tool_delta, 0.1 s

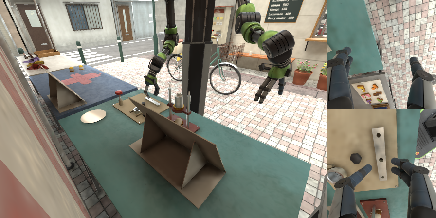R -100 488 1003, 0 100 0, 76 0 65, 43, tips 0 -31 145, 12 30 147, -12 29 146. L 474 326 627, 0 100 0, 90 0 43, 126, tips 0 75 145, 12 -74 147, -12 -74 147. Base. Camera 1358, -2 52 85, 100 4 0

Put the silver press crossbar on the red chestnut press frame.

R499499508499499500499t500500500i500500500m500500500 L500500500 B500500500
